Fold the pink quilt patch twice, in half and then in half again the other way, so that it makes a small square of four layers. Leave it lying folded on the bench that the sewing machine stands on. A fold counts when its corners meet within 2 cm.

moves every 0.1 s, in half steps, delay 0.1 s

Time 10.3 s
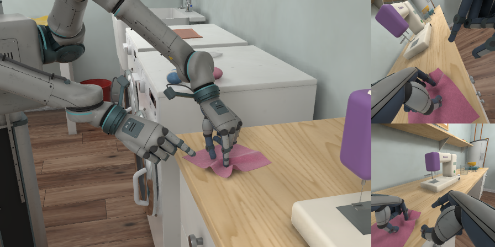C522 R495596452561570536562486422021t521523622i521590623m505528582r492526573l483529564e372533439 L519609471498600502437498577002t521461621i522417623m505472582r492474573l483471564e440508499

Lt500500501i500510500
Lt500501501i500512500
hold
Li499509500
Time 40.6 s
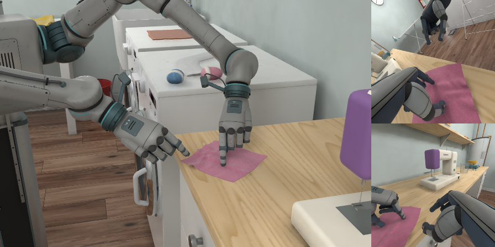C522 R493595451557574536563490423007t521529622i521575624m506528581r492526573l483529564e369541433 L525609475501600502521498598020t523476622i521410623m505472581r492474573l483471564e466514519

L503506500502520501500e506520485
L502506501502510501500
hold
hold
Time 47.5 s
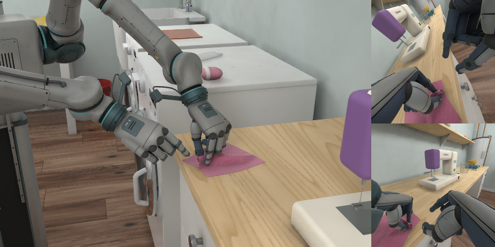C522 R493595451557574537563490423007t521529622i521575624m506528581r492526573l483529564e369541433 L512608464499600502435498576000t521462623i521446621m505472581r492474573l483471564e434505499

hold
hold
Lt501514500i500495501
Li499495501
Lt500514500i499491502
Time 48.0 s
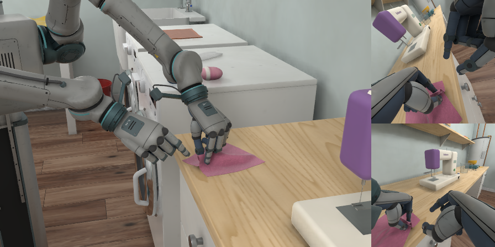C522 R493595451557574537563490423007t521529622i521575624m506528581r492526573l483529564e369541433 L512607463499600502435498576000t521463623i521445621m505472581r492474573l483471564e434504499

Li500490502
Li500489502
Li500490501
Li500491501
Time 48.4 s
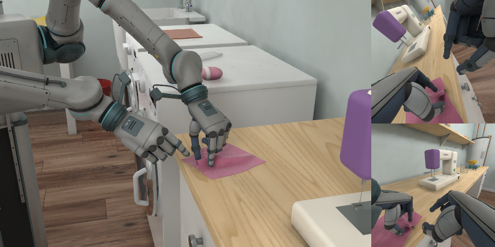C522 R493595451557574537563490423007t521529622i521575624m506528581r492526573l483529564e369541433 L512607463499600502435498576009t521477623i520433623m505472581r492474573l483471564e434504499

Li500491500
Li501491500
Li501491500
Li500491500
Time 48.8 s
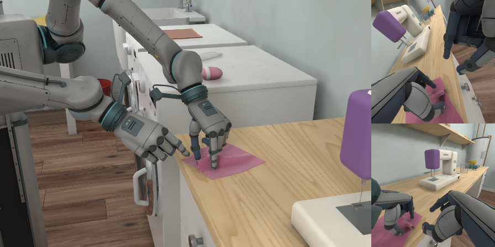C522 R493595451557574537563490423007t521529622i521575624m506528581r492526573l483529564e369541433 L512607463499600502435498576016t521478623i520422624m505472581r492474573l483471564e434504499

Li500491499
hold
L505494504
L510488510
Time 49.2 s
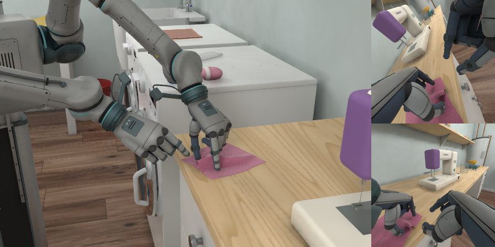C522 R493595451557574537563490423007t521529622i521575624m506528581r492526573l483529564e369541433 L512607463499600502435498576021t521478623i521411623m505472581r492474573l483471564e434504499

L520482520
L533480529
R503504502 L544486542
R508512506 L555494554
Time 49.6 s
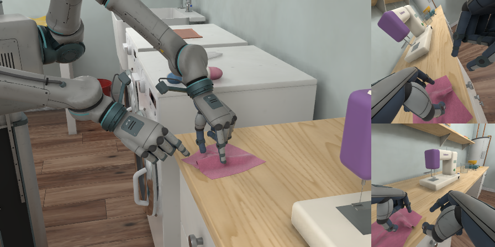C522 R493595451557574537563490423007t521529622i521575624m506528581r492526573l483529564e369541433 L516603468499600502435498576022t521478623i521410623m505472581r492474573l483471564e436503501

R515520513502498501500 L558500559e554504531
R519526518503498502500 L555504557500502500500e553506533
R519528518 L543504543e540508524
R519526518502500501500 L527502527e525506513
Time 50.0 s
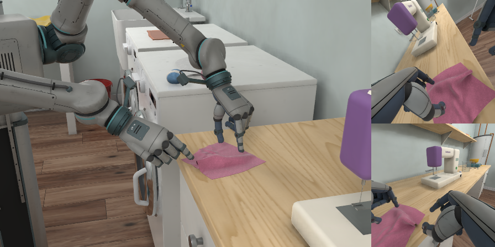C522 R496599453556574538564491423007t521529622i521575624m506528581r492526573l483529564e372544435 L528603480499600502436498576022t521478623i521410623m505472581r492474573l483471564e446504507

R513520512502500501500 L512500514
R507512507502500501500
R504506505
R502502501
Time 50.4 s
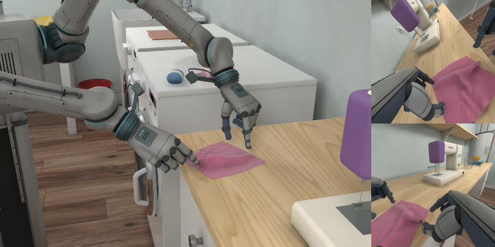C522 R499603456555574539564493423007t521529622i521575624m506528581r492526573l483529564e375547438 L532603484499600502436498577022t521478623i521410623m505472581r492474573l483471564e450505509

hold
hold
R506500505494500501500
R512502511488500499500
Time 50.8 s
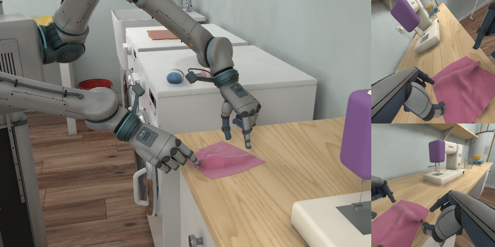C522 R499604456555574539564493423007t521529622i521575624m506528581r492526573l483529564e376547438 L532603484499600502436498577022t521478623i521410623m505472581r492474573l483471564e450505509

R520504520481502499500 L502500501
R527506524477502501500
R526510521480502500500
R518514516486502499500
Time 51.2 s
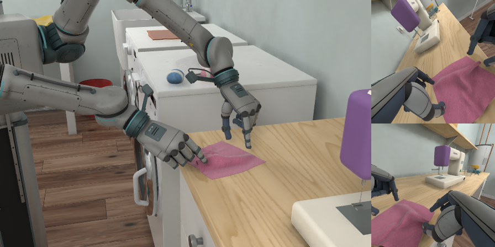C522 R504605460555579527563482425007t521529622i521575624m506528581r492526573l483529564e381546444 L532603484499600502436498576022t521478623i521410623m505472581r492474573l483471564e450505509

R510516510491502499500
R506516505
R505512504
R502508501
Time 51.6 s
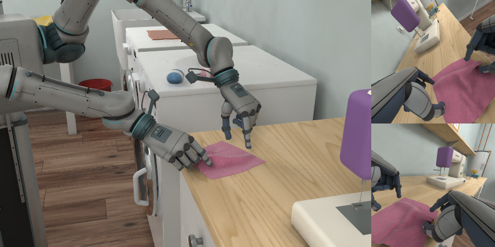C522 R507609462556580522562477425007t521529622i521575624m506528581r492526573l483529564e385548449 L532603484499600502436498577022t521478623i521410623m505472581r492474573l483471564e450505509

hold
R500502500
Rt500499500
hold
Rt501499500i500495499
Rt503499500i501494500
Rt503512500i501494500
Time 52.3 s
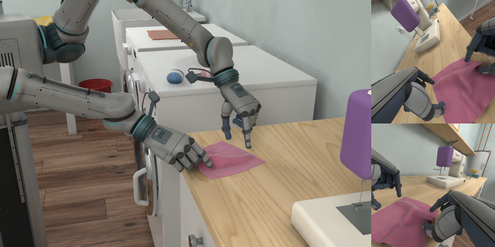C522 R507609462556580523562477425007t522530622i521574624m506528581r492526573l483529564e385549449 L532603484499600502436498577022t521478623i521410623m505472581r492474573l483471564e450505509

Rt501515499i500494500
Rt498513499i499492499
Rt496507499i499490498
Ri499490498
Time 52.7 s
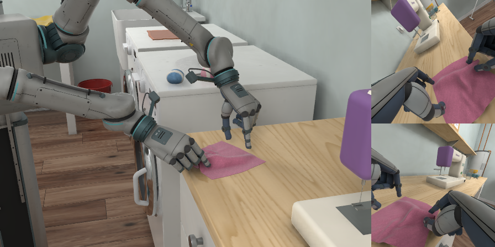C522 R507609462556580523562477425000t524542622i522566623m506528581r492526573l483529564e385549449 L532603484499600502436498577022t521478623i521410623m505472581r492474573l483471564e450505509

Ri500491498
hold
hold
hold
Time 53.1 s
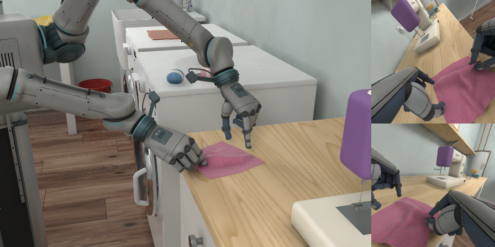C522 R507609462556580523562477425000t521542622i522557622m506528581r492526573l483529564e385549449 L532603484499600502436498577022t521478623i521410623m505472581r492474573l483471564e450505509

hold
L505508496
L509516494500502500500
L508524496
L504528498
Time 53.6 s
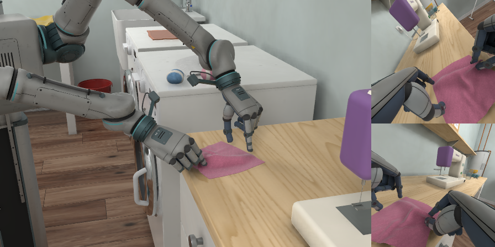C522 R507609462556580523562477425000t521542622i522556622m506528581r492526573l483529564e385549449 L533605483499600502436498577022t521478623i521410623m505472581r492474573l483471564e451506509

L501522498
L500512500
L500506500
hold
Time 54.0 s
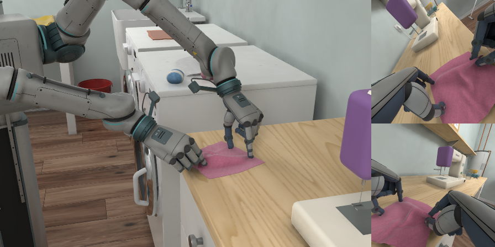C522 R507609462556580523562477425000t521542622i522556622m506528581r492526573l483529564e385549449 L534609483499600502436498577022t521477623i521410623m505472581r492474573l483471564e454508509

L500504500
hold
Lt501502500i500502500
Lt500495500
Li500503500
Li500505500
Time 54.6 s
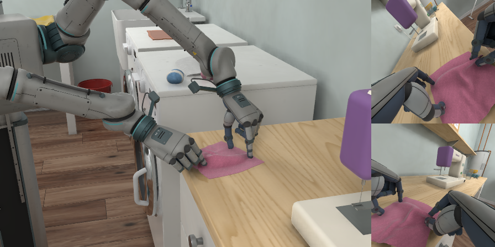C522 R507609462556580523562477425000t521542622i522556622m506528581r492526573l483529564e385549449 L534609483499600502436498577020t521477623i521412623m505472581r492474573l483471564e454508509

Li500505500
hold
hold
hold
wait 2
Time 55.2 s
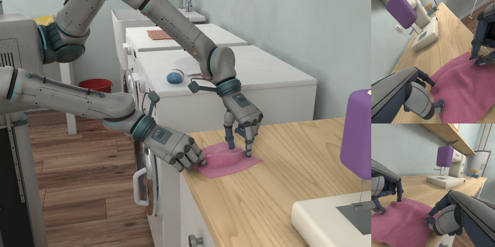C522 R507609462556580523562477425000t521542622i522556622m506528581r492526573l483529564e385549449 L534609483499600502436498577015t521474622i521417623m505472581r492474573l483471564e454508509

Lt501504500
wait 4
Lt500502500
hold
hold
hold
L498494503
L496486505
L496480505
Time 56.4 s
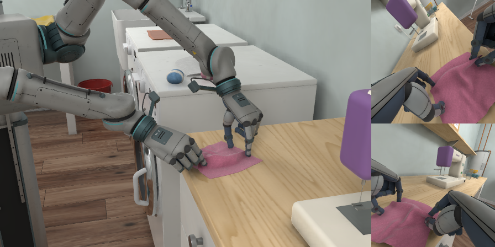C522 R507609462556580523562477425000t521542622i522556622m506528581r492526573l483529564e385549449 L533608483499600502436498577017t521477622i521417623m505472581r492474573l483471564e453508509

L496480505
L498488503
L499496502
hold
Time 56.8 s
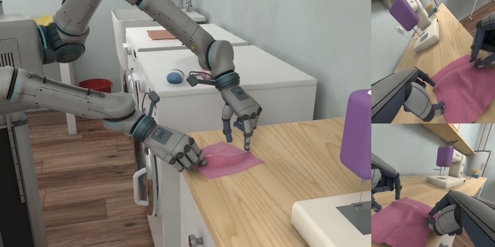C522 R507609462556580523562477425000t521542622i522556622m506528581r492526573l483529564e385549449 L533605484499600502436498577018t521477622i521417623m505472581r492474573l483471564e451506509

hold
Lt500498500
Lt500484500
hold
Lt500487500
Lt500495500
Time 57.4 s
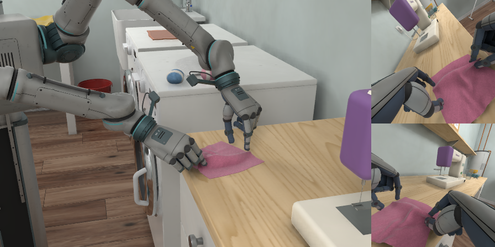C522 R507609462556580523562477425000t521542622i522556622m506528581r492526573l483529564e385549449 L533605484499600502436498577007t521466623i521417623m505472581r492474573l483471564e451506509

hold
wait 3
L499502502
L499506502
L499516502
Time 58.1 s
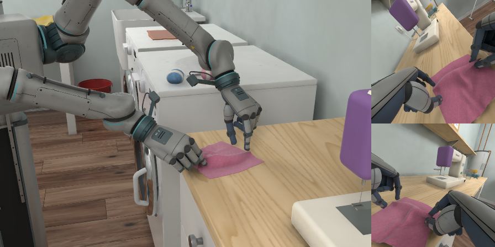C522 R507609462556580523562477425000t521542622i522556622m506528581r492526573l483529564e385549449 L533605484499600502436498577002t521461623i521417623m505472581r492474573l483471564e451506509

L499524502e514508508
L500520500e513506507
L500512500e508504503
L498508499502502501500e504502501
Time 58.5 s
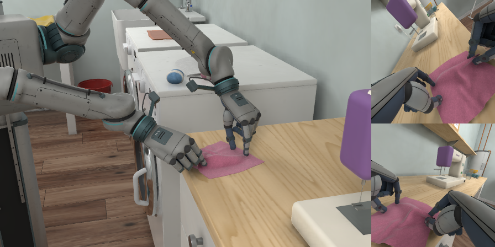C522 R507609462556580523562477425000t521542622i522556622m506528581r492526573l483529564e385549449 L533609484499600502436498577002t521461623i521417623m505472581r492474573l483471564e453507510

Le503504500
hold
L502506501t501500500
Lt502498499i500508501
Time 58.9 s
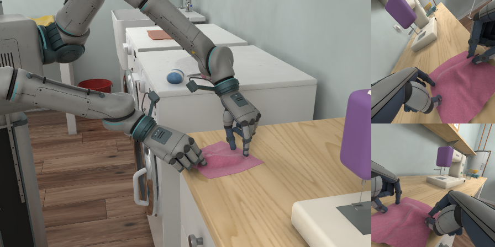C522 R507609462556580523562477425000t521542622i522556622m506528581r492526573l483529564e385549449 L532609484498600502437497578001t521461622i521417623m505472581r492474573l483471564e453507510

Lt503497498
L500506500t501500500i500509500
Lt499501501i500506500
Li500504500
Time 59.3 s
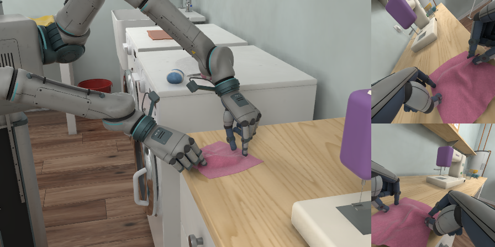C522 R507609462556580523562477425000t521542622i522556622m506528581r492526573l483529564e385549449 L532609484499600502437498578000t523459621i521423623m505472581r492474573l483471564e454507510

Lt499501501i500503500
hold
Li500502500
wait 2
L498496503
L496488505
L496480505
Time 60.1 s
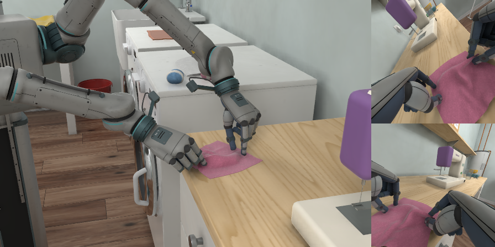C522 R507609462556580523562477425000t521542622i522556622m506528581r492526573l483529564e385549449 L532609485499600502437497578000t522460622i521425624m505472581r492474573l483471564e453507510

L496478505
L498484503
hold
hold
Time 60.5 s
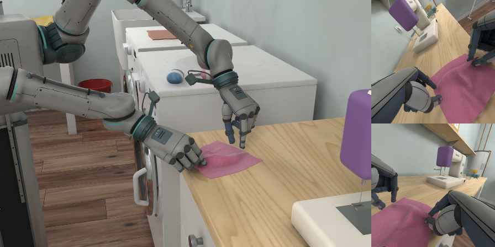C522 R507609462556580523562477425000t521542622i522556622m506528581r492526573l483529564e385549449 L531605485499600502437497578000t522460623i521426624m505472581r492474573l483471564e451505510

hold
Lt500514500i500491500
hold
hold
